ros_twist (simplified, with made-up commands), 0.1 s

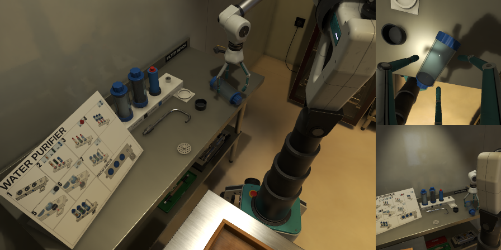R 302 -328 62, 0 0 -100, -66 -75 0, 118, tips 0 -66 200, 57 32 199, -56 33 199. Base. Camera 270 683 884, 15 -65 -74, -97 -23 0

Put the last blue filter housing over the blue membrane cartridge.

twist: {linear: {x: -0.001, y: 0.003, z: -0.066}, angular: {x: 0.00, y: 0.00, z: 0.00}}
gripper: {position: 0.118}
thumb: {thumb_x: 0.000, thumb_y: 0.000, thumb_z: 0.000}
index: {index_x: 0.000, index_y: 0.000, index_z: 0.000}
middle: {middle_x: 0.000, middle_y: 0.000, middle_z: 0.000}
cmd_vel: {linear: {x: 0.000, y: 0.000}, angular: {z: 0.00}}
